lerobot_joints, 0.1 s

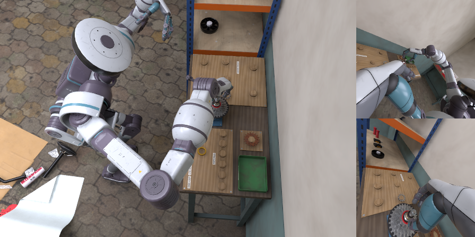R joints 143 41 -91 121 85 -61 36, 640 31 993, 0 0 -100, 66 76 0, 45, tips 21 25 154, 34 91 155, 9 91 155. L joints 35 54 59 141 141 -87 73, 296 269 1151, -40 -86 -31, -92 35 20, 119, tips 21 14 152, 30 -130 154, 6 -130 154. Torso joints 275. Base. Camera 604 -826 2341, -9 47 -88, 99 14 -2
{"right_j1.pos": 142.7, "right_j2.pos": 41.1, "right_j3.pos": -91.1, "right_j4.pos": 120.7, "right_j5.pos": 85.0, "right_j6.pos": -60.5, "right_j7.pos": 35.9, "right_grip.pos": 38, "right_thumb_x.pos": 21.5, "right_thumb_y.pos": 25.2, "right_thumb_z.pos": 154.0, "right_index_x.pos": 33.9, "right_index_y.pos": 91.0, "right_index_z.pos": 155.0, "right_middle_x.pos": 9.2, "right_middle_y.pos": 91.2, "right_middle_z.pos": 154.8, "left_j1.pos": 34.7, "left_j2.pos": 54.4, "left_j3.pos": 59.4, "left_j4.pos": 141.4, "left_j5.pos": 141.2, "left_j6.pos": -87.4, "left_j7.pos": 73.3, "left_grip.pos": 100, "left_thumb_x.pos": 21.4, "left_thumb_y.pos": 13.6, "left_thumb_z.pos": 151.9, "left_index_x.pos": 29.9, "left_index_y.pos": -129.7, "left_index_z.pos": 153.6, "left_middle_x.pos": 5.8, "left_middle_y.pos": -130.2, "left_middle_z.pos": 154.5, "t1.pos": 275.1, "forward.pos": 0.0, "left.pos": 0.0, "turn_left.pos": 0.0}

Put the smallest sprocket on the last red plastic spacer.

{"right_j1.pos": 144.5, "right_j2.pos": 40.0, "right_j3.pos": -90.4, "right_j4.pos": 119.3, "right_j5.pos": 87.4, "right_j6.pos": -61.6, "right_j7.pos": 35.6, "right_grip.pos": 38, "right_thumb_x.pos": 21.5, "right_thumb_y.pos": 25.3, "right_thumb_z.pos": 153.0, "right_index_x.pos": 33.9, "right_index_y.pos": 91.0, "right_index_z.pos": 155.0, "right_middle_x.pos": 9.2, "right_middle_y.pos": 90.5, "right_middle_z.pos": 154.8, "left_j1.pos": 34.6, "left_j2.pos": 54.3, "left_j3.pos": 59.4, "left_j4.pos": 141.4, "left_j5.pos": 141.2, "left_j6.pos": -87.5, "left_j7.pos": 73.2, "left_grip.pos": 100, "left_thumb_x.pos": 21.3, "left_thumb_y.pos": 13.5, "left_thumb_z.pos": 151.9, "left_index_x.pos": 30.0, "left_index_y.pos": -129.6, "left_index_z.pos": 153.6, "left_middle_x.pos": 5.8, "left_middle_y.pos": -130.1, "left_middle_z.pos": 154.5, "t1.pos": 275.7, "forward.pos": -0.1, "left.pos": -0.1, "turn_left.pos": 0.0}
